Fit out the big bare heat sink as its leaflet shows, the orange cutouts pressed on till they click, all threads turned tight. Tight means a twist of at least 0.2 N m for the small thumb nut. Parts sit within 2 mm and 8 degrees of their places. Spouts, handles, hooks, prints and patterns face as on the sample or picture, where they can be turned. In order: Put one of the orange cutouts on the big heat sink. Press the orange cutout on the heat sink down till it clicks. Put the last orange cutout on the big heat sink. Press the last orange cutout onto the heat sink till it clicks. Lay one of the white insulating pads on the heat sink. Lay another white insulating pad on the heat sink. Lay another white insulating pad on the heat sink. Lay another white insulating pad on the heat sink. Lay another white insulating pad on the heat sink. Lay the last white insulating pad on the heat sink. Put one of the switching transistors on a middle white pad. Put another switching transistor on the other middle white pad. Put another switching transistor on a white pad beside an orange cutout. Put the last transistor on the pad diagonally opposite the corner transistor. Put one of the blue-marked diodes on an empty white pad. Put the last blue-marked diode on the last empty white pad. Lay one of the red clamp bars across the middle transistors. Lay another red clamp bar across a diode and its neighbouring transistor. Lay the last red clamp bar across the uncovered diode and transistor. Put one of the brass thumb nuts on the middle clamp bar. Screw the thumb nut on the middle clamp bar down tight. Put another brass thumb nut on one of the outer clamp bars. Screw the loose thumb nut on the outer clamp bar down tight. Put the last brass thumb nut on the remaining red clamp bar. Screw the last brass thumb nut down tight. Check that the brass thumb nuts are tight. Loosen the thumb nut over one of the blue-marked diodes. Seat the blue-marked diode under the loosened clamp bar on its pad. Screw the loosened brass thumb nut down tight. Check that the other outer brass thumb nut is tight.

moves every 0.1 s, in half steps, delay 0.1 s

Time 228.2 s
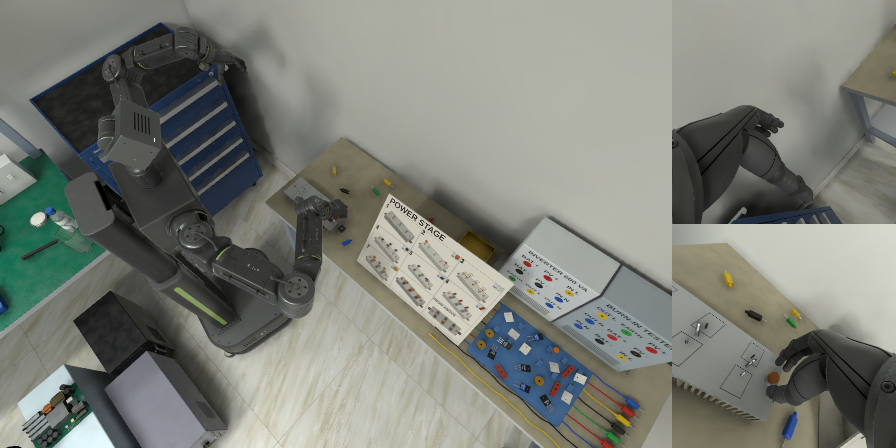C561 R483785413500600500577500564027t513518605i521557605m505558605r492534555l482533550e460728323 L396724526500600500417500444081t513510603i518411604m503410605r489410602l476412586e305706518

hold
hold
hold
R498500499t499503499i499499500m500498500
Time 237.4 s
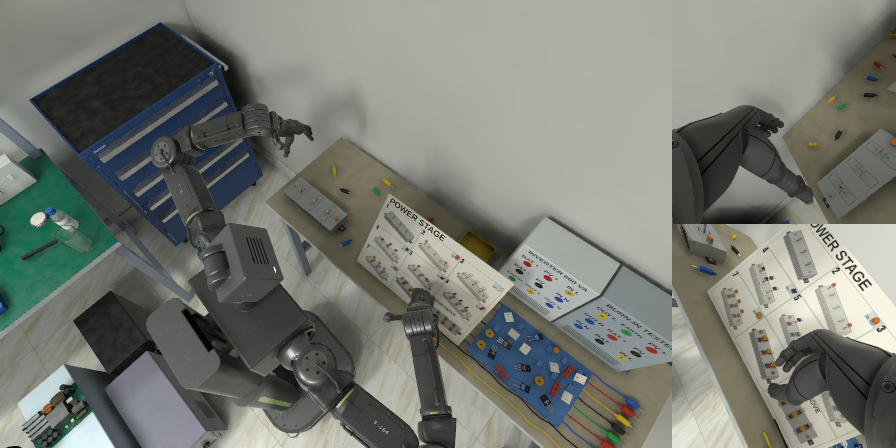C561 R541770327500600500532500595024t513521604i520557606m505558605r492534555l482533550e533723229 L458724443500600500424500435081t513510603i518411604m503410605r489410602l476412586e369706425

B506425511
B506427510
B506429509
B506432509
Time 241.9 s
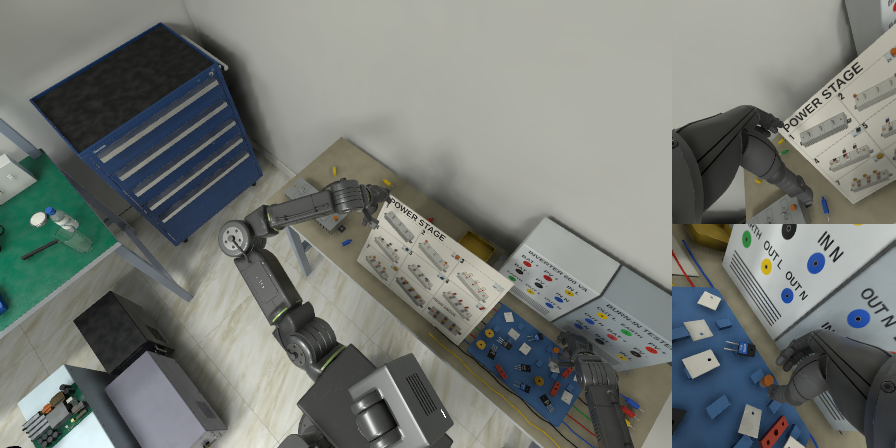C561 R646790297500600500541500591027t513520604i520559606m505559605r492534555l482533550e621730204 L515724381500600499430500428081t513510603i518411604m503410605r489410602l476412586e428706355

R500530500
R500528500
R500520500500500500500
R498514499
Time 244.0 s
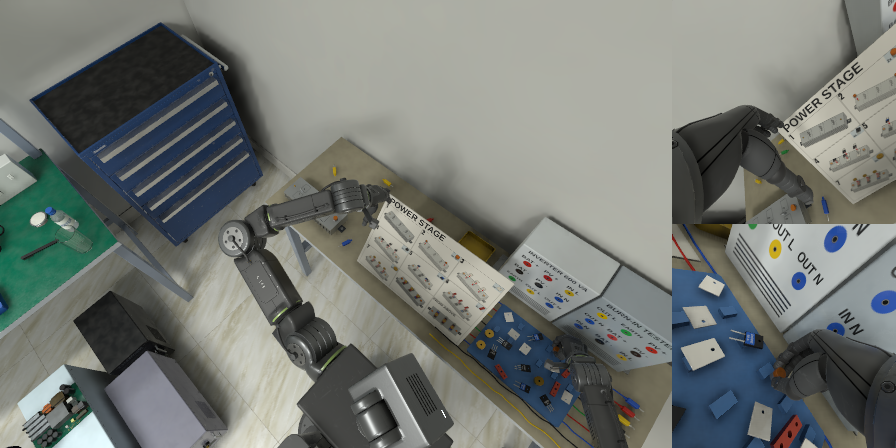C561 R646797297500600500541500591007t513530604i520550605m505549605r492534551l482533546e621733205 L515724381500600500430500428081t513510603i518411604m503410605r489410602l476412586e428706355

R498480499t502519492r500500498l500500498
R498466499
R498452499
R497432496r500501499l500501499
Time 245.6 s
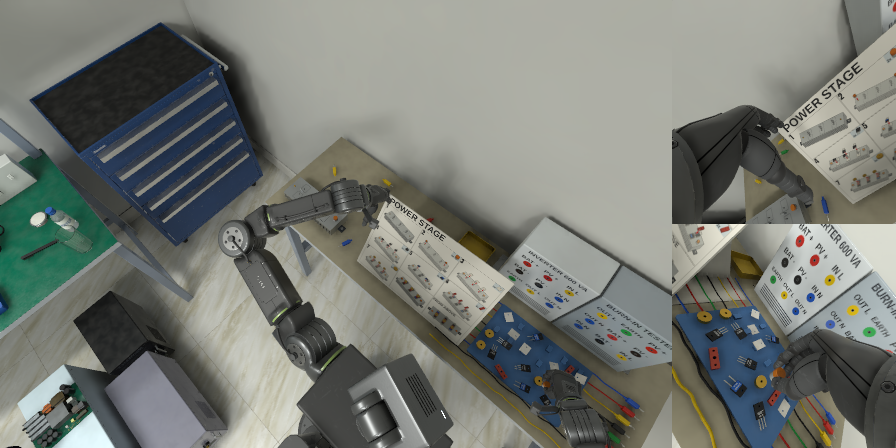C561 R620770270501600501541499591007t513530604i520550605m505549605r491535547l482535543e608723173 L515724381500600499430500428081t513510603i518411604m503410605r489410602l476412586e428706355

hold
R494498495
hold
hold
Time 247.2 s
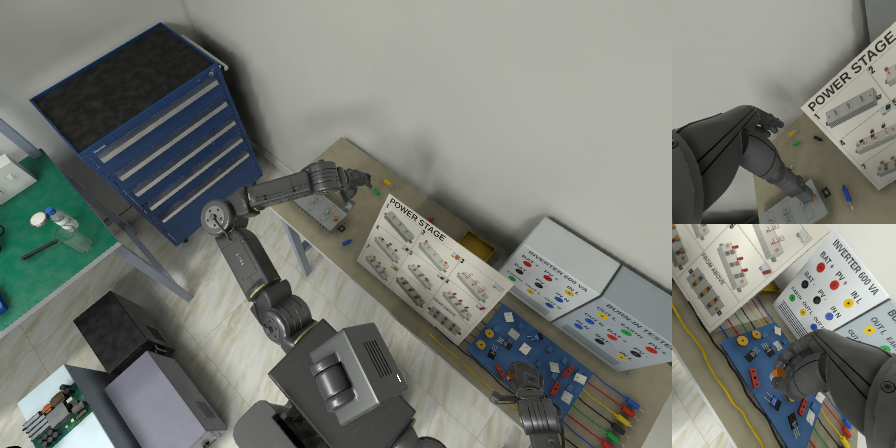C561 R597769278500600500543500590007t513530604i520550605m505549605r491535547l482535543e584722182 L501724396500600500429500430081t513510603i518411604m503410605r489410602l476412586e413706372

B497559491
B496563491
B496566490
B496569490
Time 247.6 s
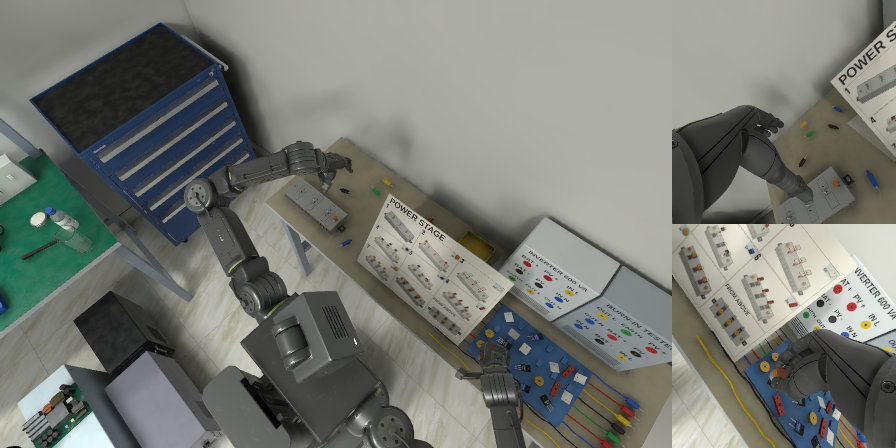C561 R580769291500600500546500589007t513530604i520550605m505549605r491535547l482535543e565722195 L487724411500600500427500432081t513510603i518411604m503410605r489410602l476412586e398706390

B496572489
B496574488
B496575488
B496576489
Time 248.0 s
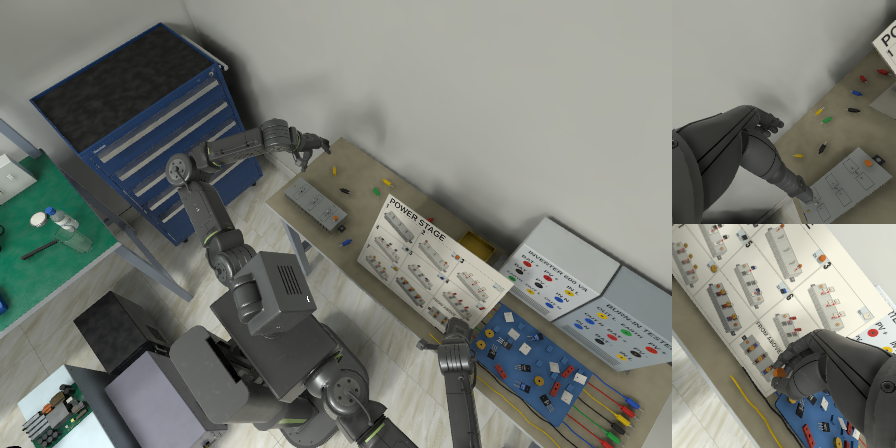C561 R562769305500600500548500588007t513530604i520550605m505549605r491535547l482535543e541722212 L472724428500600500425500434081t513510603i518411604m503410605r489410602l476412586e381706412

Ri498488495r500501499 B495577489
B495578488
B495578488
B496577488
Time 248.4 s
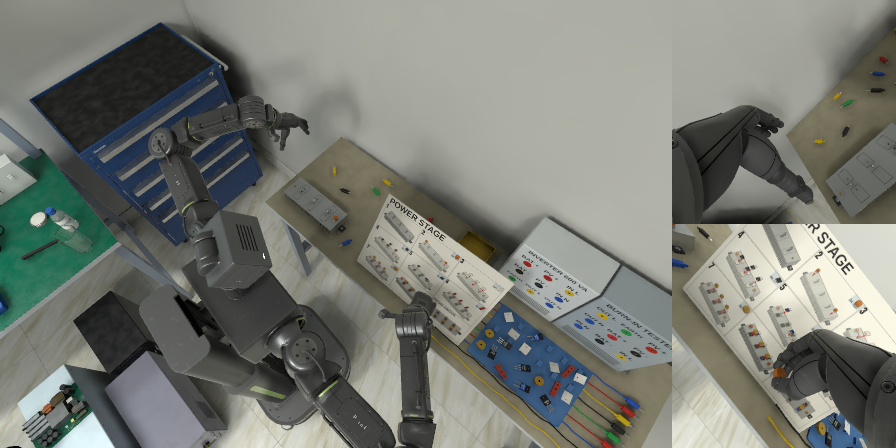C561 R538769326500600500551500586007t513530604i521550605m505549605r491536547l482535543e517722231 L452724452500600500423500437081t513510603i518411604m503410605r489410602l476412586e363706436

B496575489
B496574489
B496572489
B496570489
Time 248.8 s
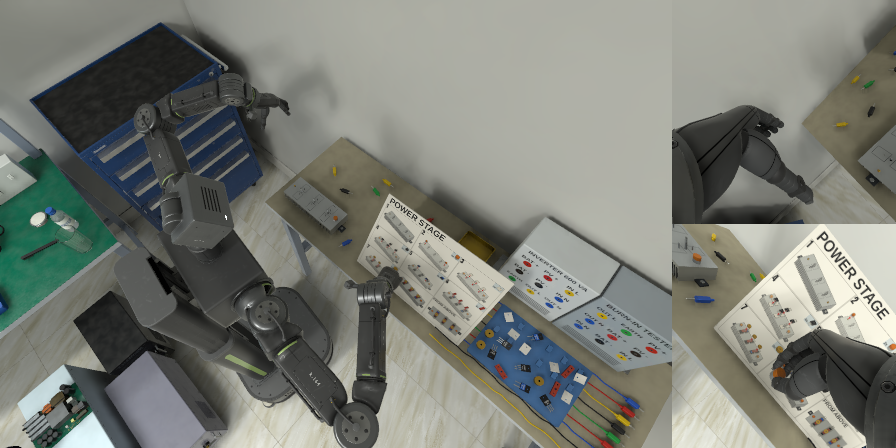C561 R518769345500600500554500584007t512530604i521550605m505549605r491536547l482535542e493722251 L436724475500600499421500439081t513510603i518411604m503410605r489410602l476412586e346706461

B496567490
B496564490
B496560491
B497556491
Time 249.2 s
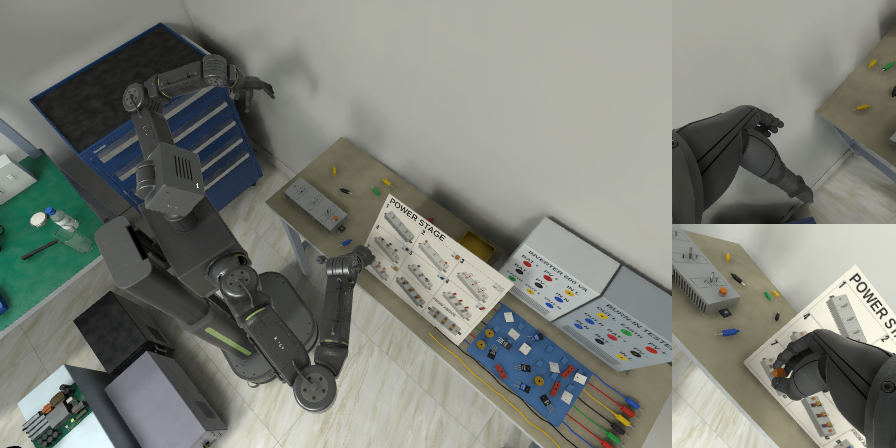C561 R499769363500600500556500583007t512530604i521550605m505549605r491536547l482535542e472722269 L422724495500600499419500442081t513510603i518411604m503410605r489410602l476412586e332706484

B497552492
B497548493
B497543494
B498538494
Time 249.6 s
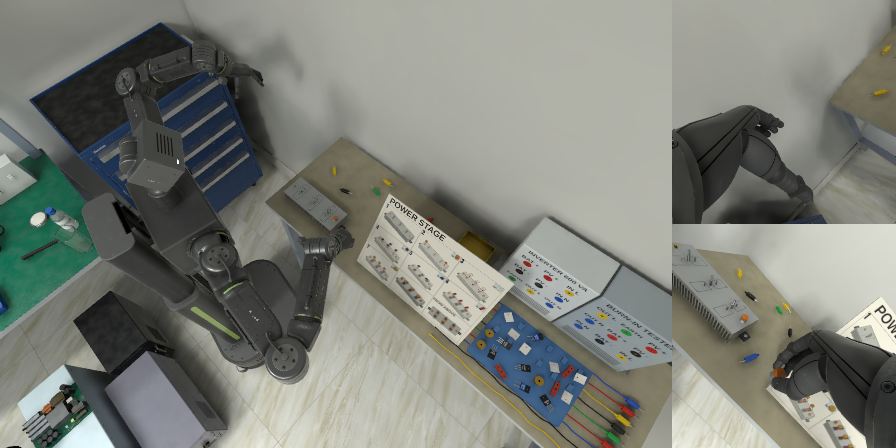C561 R486769377500600500558500581007t512530604i521550605m505549605r491536547l482535542e456722284 L411724511500600499417500444081t513510603i518411604m503410605r489410602l476412586e321706502

B498532495
B498527496
B498521497
B499515497
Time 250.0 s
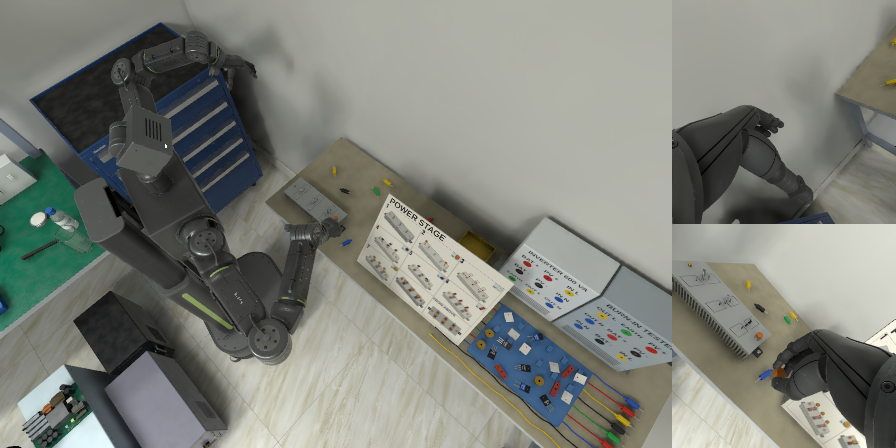C561 R477769387500600500559500580007t512530604i521550605m505549605r491536547l482535542e447722294 L404724521500600499417500445081t513510603i518411604m503410605r489410602l476412586e314706513

B500509499
hold
hold
hold
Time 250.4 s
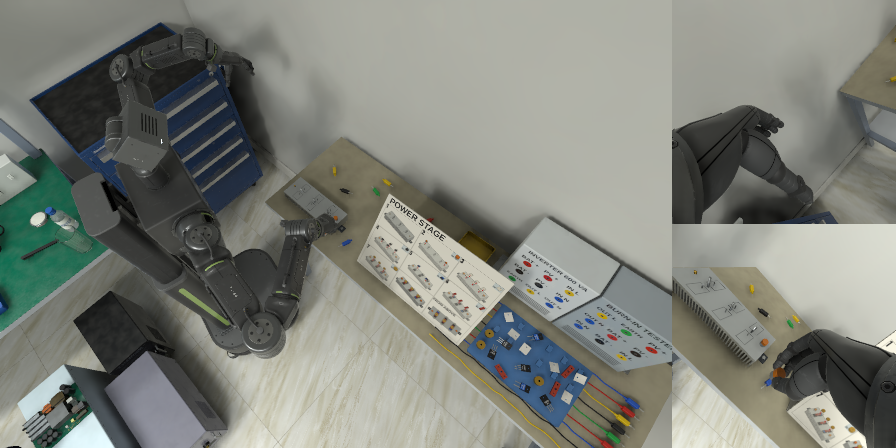C561 R475769390500600500560500580007t512530604i521550605m505549605r491536547l482535542e444722297 L402724524500600499416500445081t513510603i518411604m503410605r489410602l476412586e312706517

hold
hold
hold
hold
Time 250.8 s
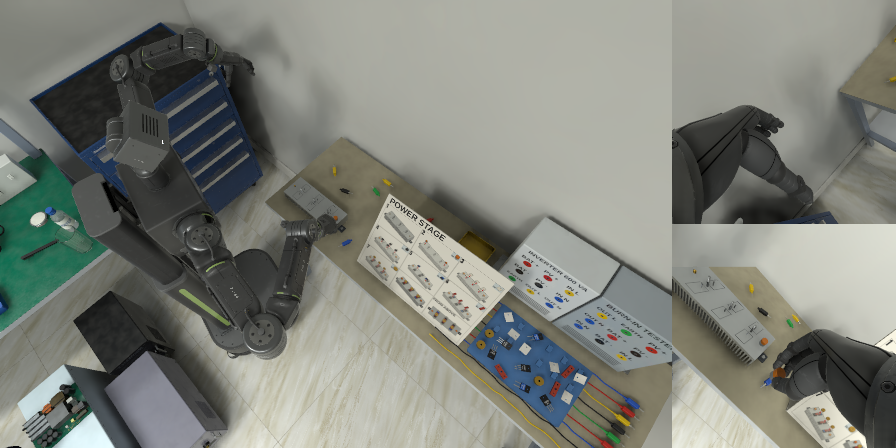C561 R475769389500600500560500580007t512530604i521550605m505549605r491536547l482535542e444722297 L403724524500600500416500445081t513510603i518411604m503410605r489410602l476412586e312706517

hold
R490502514500492500500t503518492i496488495
R481504534500484500500
R466508564500472500500
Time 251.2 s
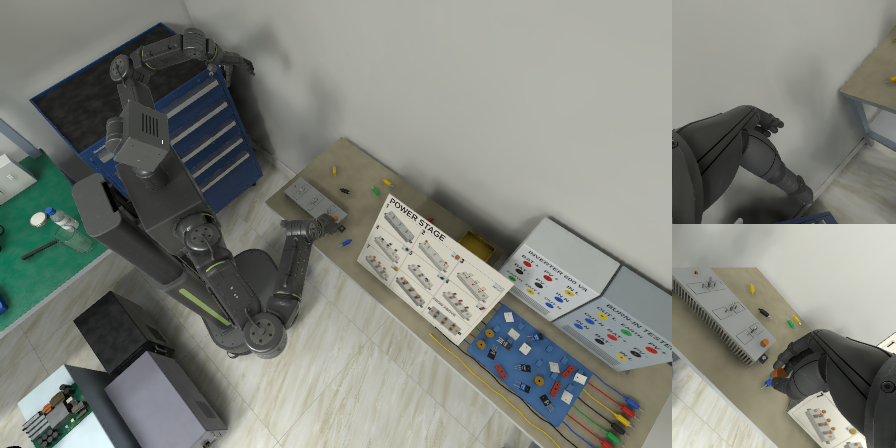C561 R474769390500600500558500581007t512530604i520550605m505549605r491536547l482535542e444722297 L403724524500600500416500445081t513510603i518411604m503410605r489410602l476412586e312706517

R456510586502464500500
R444514608502452500500
R436516622502446500500i499488496
R432518631502442500500e587526621
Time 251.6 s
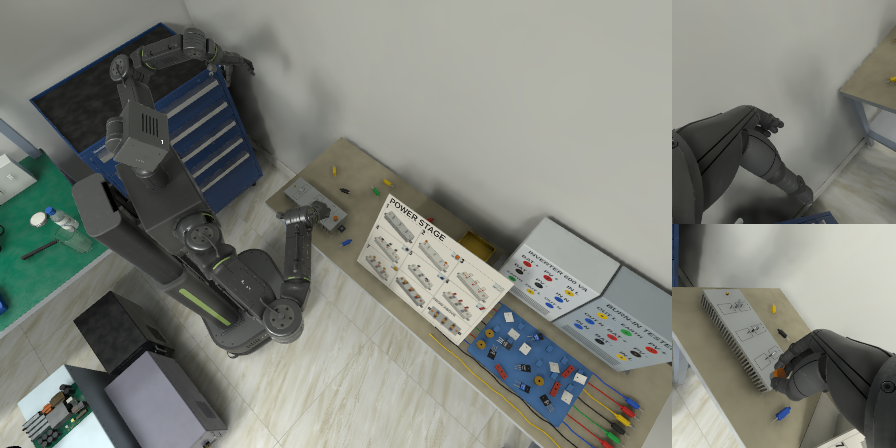C561 R468771403500600500542500591007t513529604i519550605m505549605r491536547l482535542e454725306 L403724524500600500416500445081t513510603i518411604m503410605r489410602l476412586e312706517

R429518635502440499500e580524633
R429518635502440499500e569520643
R430518633502440500500
R434516626504444501500
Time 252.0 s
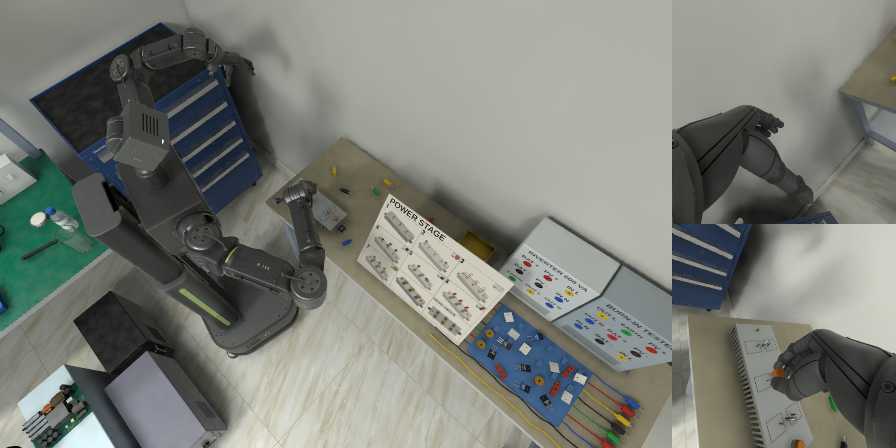C561 R456775428500600500505500600007t513530603i520550605m505549605r491536547l482535542e468729328 L403724524500600500416500445081t513510603i518411604m503410605r489410602l476412586e312706517

R440516615504448501500
R450528593504458501500
R465538567502468500500
R478546540502480500500t501519493i498488495
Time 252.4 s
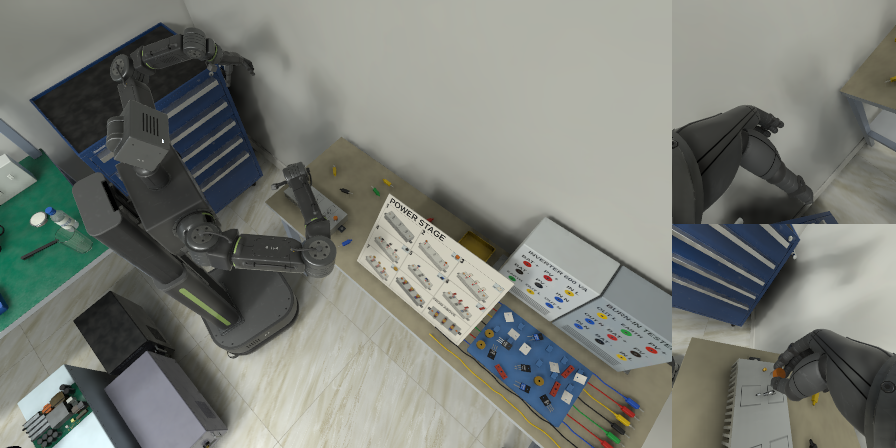C561 R446779447499600501476499597007t513530603i520550605m505549605r491536547l482535542e474733351 L403724524500600500416500445081t513510603i518411604m503410605r489410602l476412586e312706517

R492544516
R497532503
hold
hold
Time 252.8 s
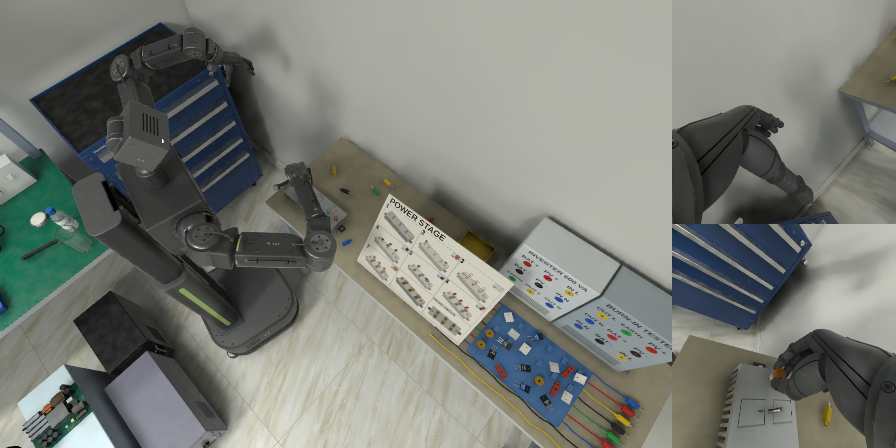C561 R444785451499600501469498595007t513529604i520550605m505549605r491536547l482535542e473737357 L403724524500600500416500445081t513510603i518411604m503410605r489410602l476412586e312707517

hold
hold
R499502498
hold
R499504496
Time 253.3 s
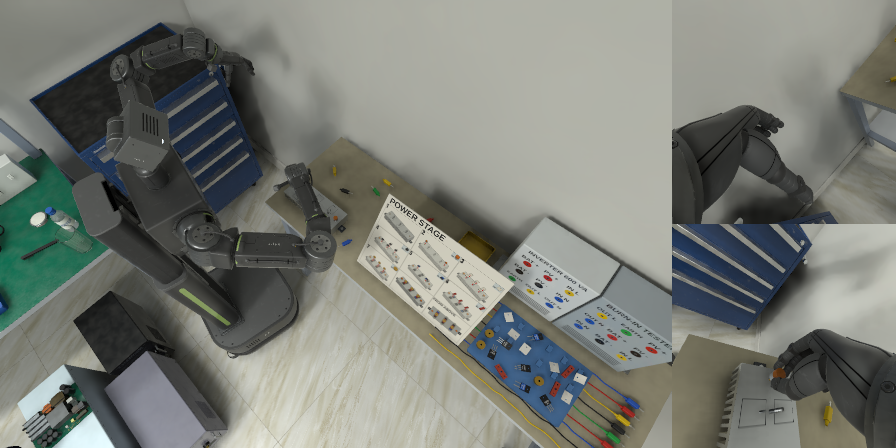C561 R444786451499600502470498595007t513529604i520550605m505549605r491536547l482535542e473737357 L403724524500600499416500445081t513510603i518411604m503410605r489410602l476412586e312707517

R501504496
R500506498
R500506498
hold
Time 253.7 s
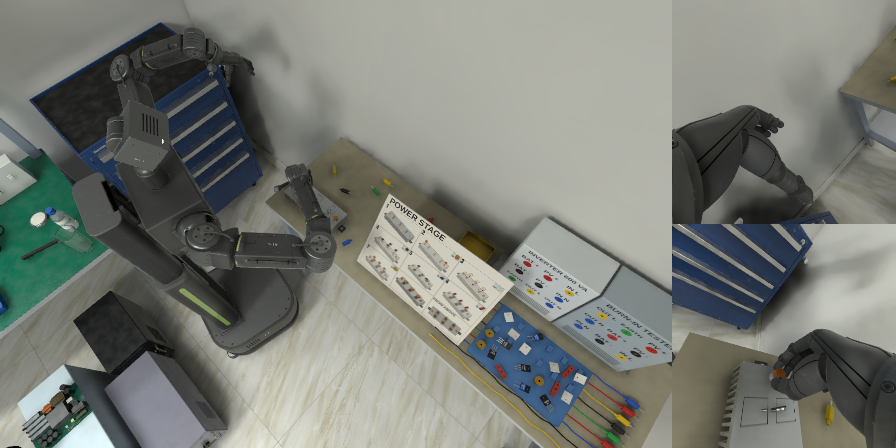C561 R444787451499600502470498595007t513529604i520550605m505549605r491536547l482535542e473738357 L403724524500600499416500445081t513510603i518411604m503410605r489410602l476412586e312707517

hold
R499500498
hold
hold
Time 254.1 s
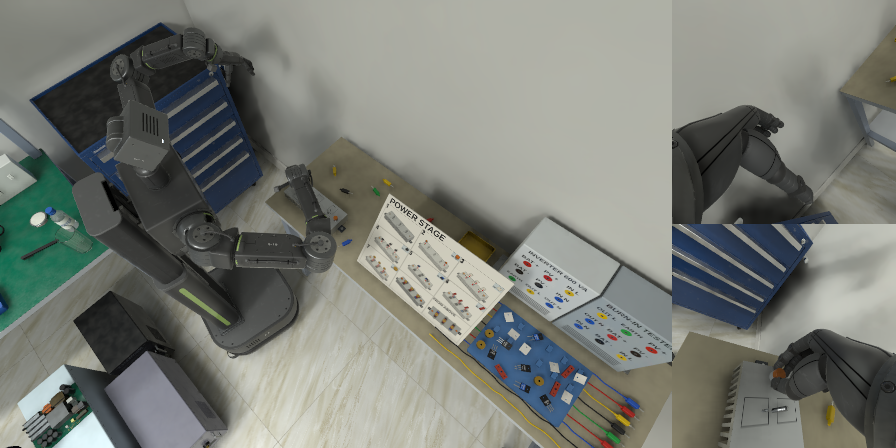C561 R444787451499600502470498595007t513529604i520550605m505549605r491536547l482535542e473738357 L403724524500600499416500445081t513510603i518411604m503410605r489410602l476412586e312707517

R499500498
R499502498
R499504498
R499504496
R499504496
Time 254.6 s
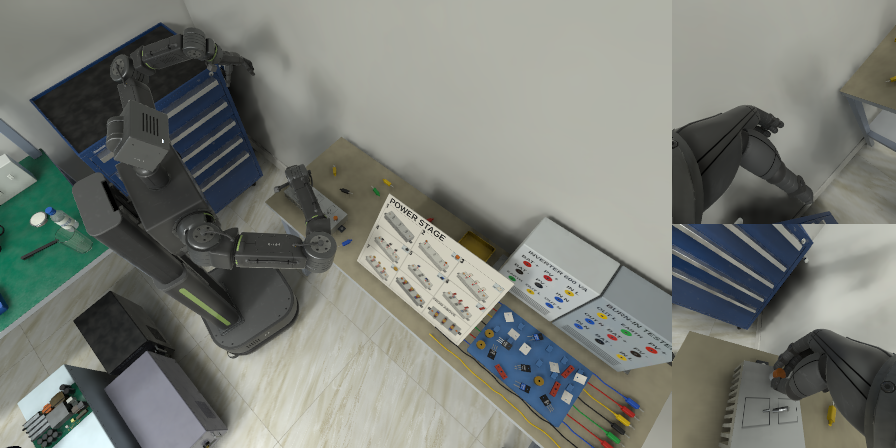C561 R444788451499600502470498595007t512529604i520550605m505549605r491536547l482535542e473739357 L403724524500600499416500445081t513510603i518411604m503410605r489410602l476412586e312707517

Rt501520492m500492496
hold
hold
R499500498
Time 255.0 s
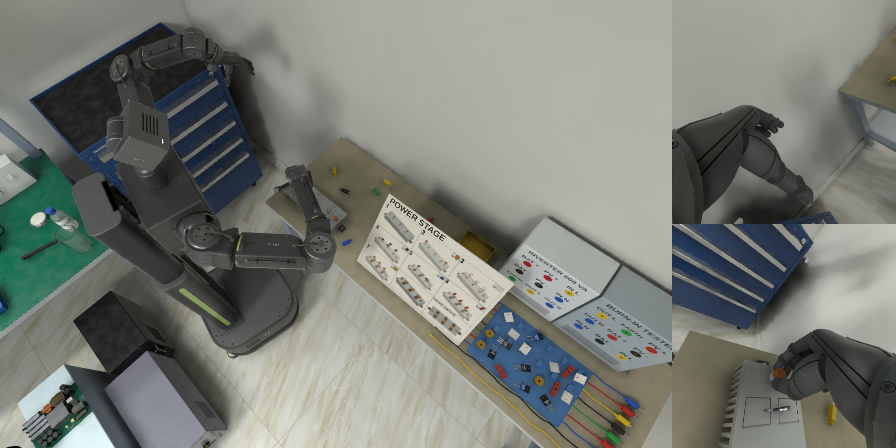C561 R444788451499600502470498595007t511529604i520549605m505549605r491536547l482535542e473739357 L403724524500600499416500445081t513510603i518411604m503410605r489410602l476412586e312707517

Rt502515495i499492497m500493497
Rt501505498i499497499m500497499
Rt500499500i500501500m500501500
Rt500499500i500502500m500501500
Rt500499500i500502500m500502500
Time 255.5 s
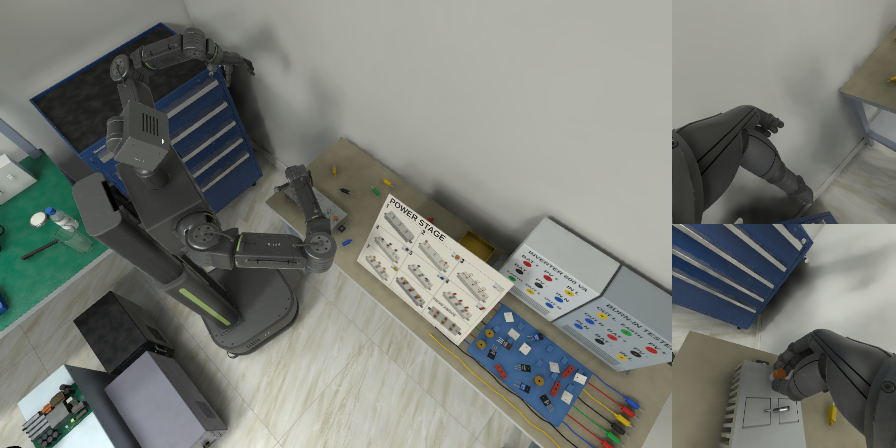C561 R444788451499600502470498595010t511528604i520550605m505550605r491536547l482535542e473739357 L403724524500600499416500445081t513510603i518411604m503410605r489410602l476412586e312707517

Rt500498500i500502500m500502500
Rt501494500i500506500m500506500r500499501l500499501
Rm500507500
Rt501496500m500504500r500500504l500499503
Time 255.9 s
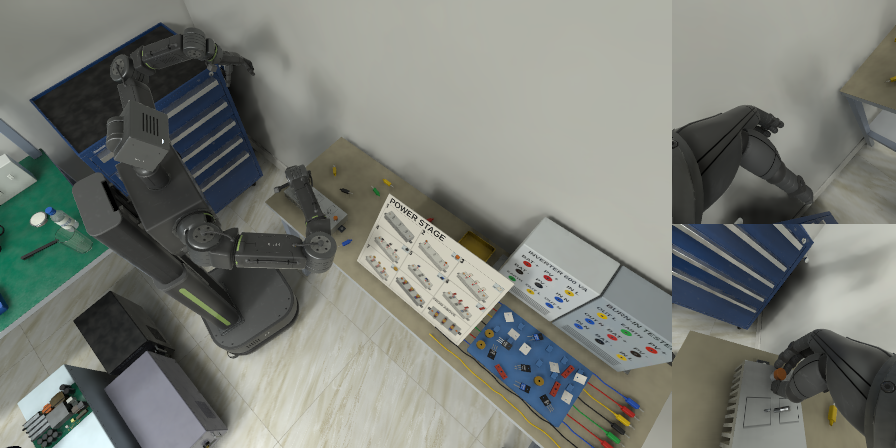C561 R444788451499600501470498595016t511525604i520554605m505554605r491536547l482535543e473739357 L403724524500600499416500445081t513510603i518411604m503410605r489410602l476412586e312707517

Rt501498500r500499504
R500498498r500499506l501499505
R500492498
R500484500r500500504l501499503
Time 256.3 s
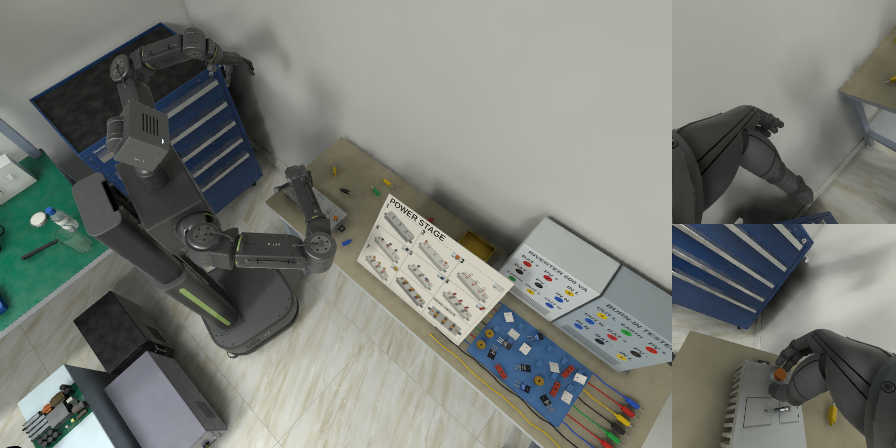C561 R444788451499600502470498595024t512521604i520558605m505558605r492534552l482534546e473739357 L403724524500600499416500445081t513510603i518411604m503410605r489410602l476412586e312707517

R497478505499500498500r500500502
R494476515497500497500l500500501
R494482525l500500501
R494490532
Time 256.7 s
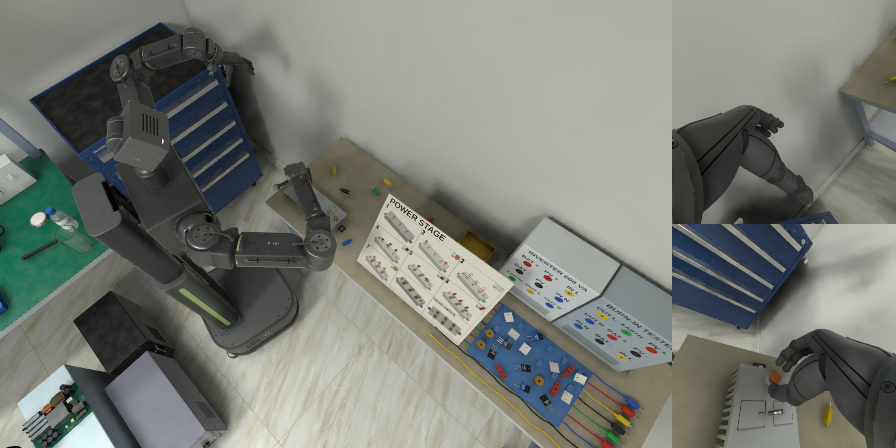C561 R444786452499600501470499595024t512521604i520558605m505558605r492534555l482533549e473737359 L403724524500600500416500445081t513510603i518411604m503410605r489410602l476412586e312707517

R496498524e499496529
R497504512e500496516
R498510500
R499514498
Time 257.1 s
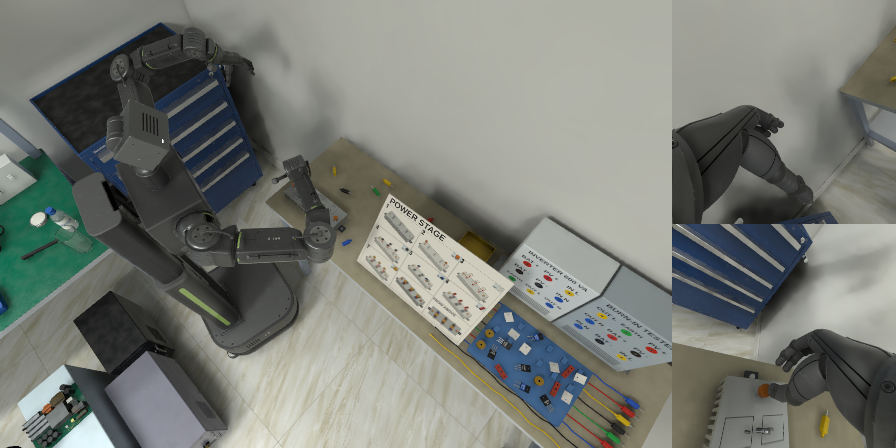C561 R443784457500600500469500595024t512521604i520558605m505558605r492534556l482533550e473736364 L403724524500600499416500445081t513510603i518411604m503410605r489410602l476412586e312706517

R499516498
R499522498t501500501
R500526498
R501528496
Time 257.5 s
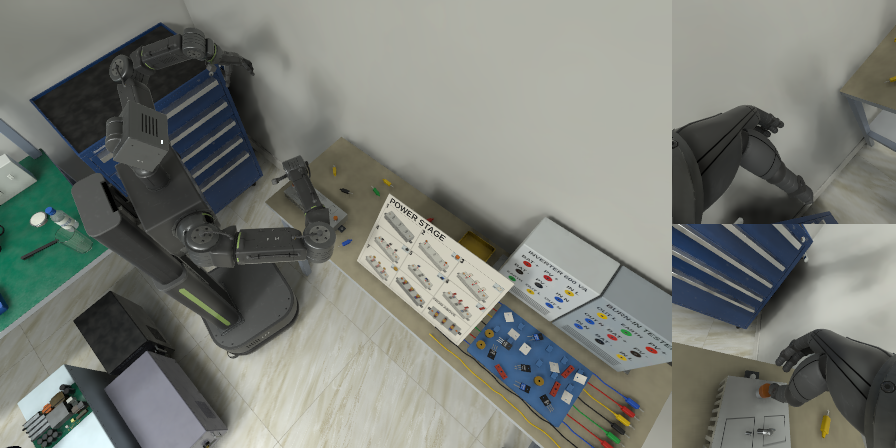C561 R443785457500600500470500595023t511522604i520558605m505558605r492534556l482533550e473737364 L402724524500600500416500445081t513510603i518411604m503410605r489410602l476412586e312706517

R499530496t502498501
R497530497t502498502
hold
R500530500t503497502
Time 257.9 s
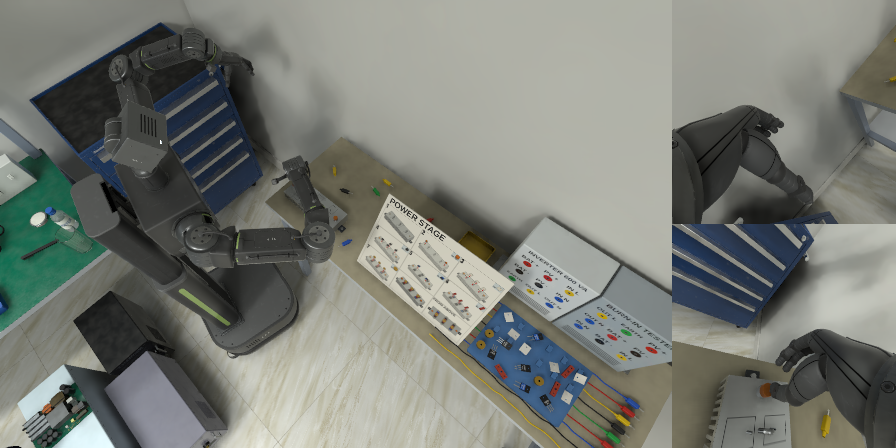C561 R443785456501600499470501595022t511523603i520558605m505558605r492534556l482533550e473737365 L402724524500600500416500445081t513510603i518411604m503410605r489410602l476412586e312706517

R504530499t504497502
R505530497
R504530493t504497502
R502530492t504497502
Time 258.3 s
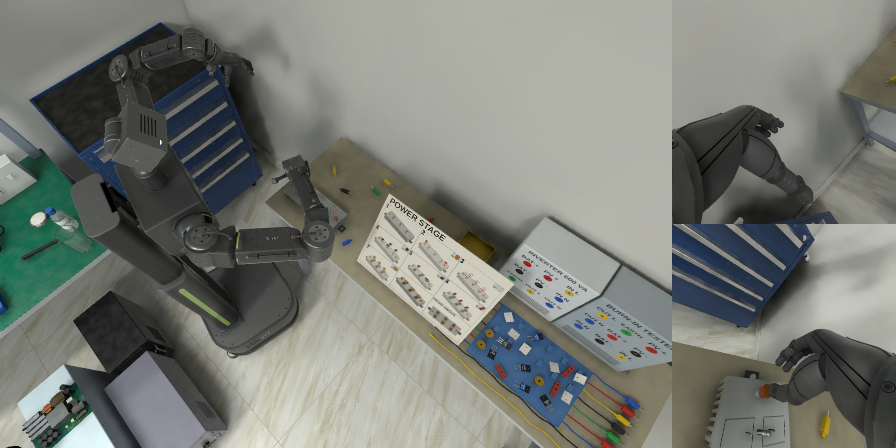C561 R443785457501600499469501595023t512522604i520558605m505558605r492534556l482533550e473737365 L402724524500600500416500445081t513510603i518411604m503410605r489410602l476412586e312706517

R500530494
hold
R499522498t504495502
R499514498
R499508498t504494501
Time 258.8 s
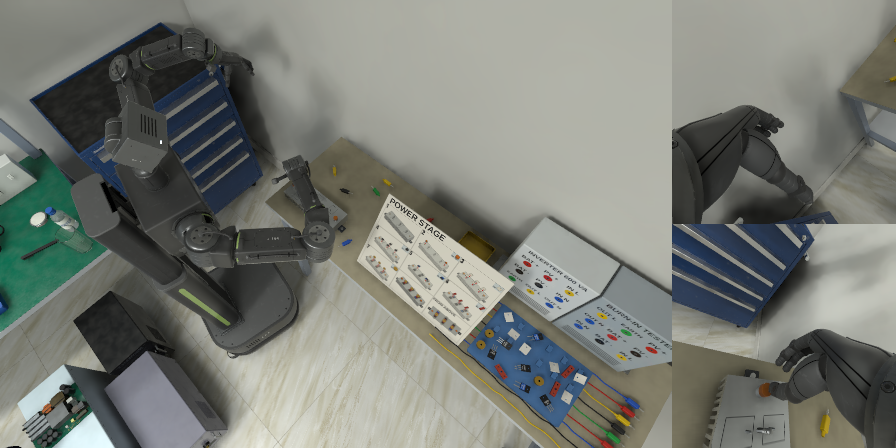C561 R443785457501600499470501595022t512523604i520558605m505558605r492534556l482533550e473736365 L402724524500600500416500445081t513510603i518411604m503410605r489410602l476412586e312706517

R499500496
R499496487
R499492479t503495501
R501494469
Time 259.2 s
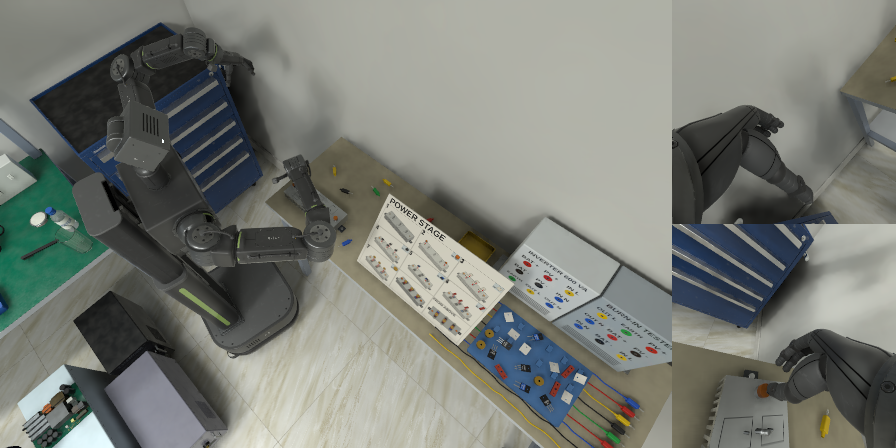C561 R443785457500600499469501595024t514521605i520558605m505558605r492534556l482533550e473736364 L403724524500600499416499445081t513510603i518411604m503410605r489410602l476412586e312707517

R504500466t498502499
R505510472t497504499
R502516482
R500520492
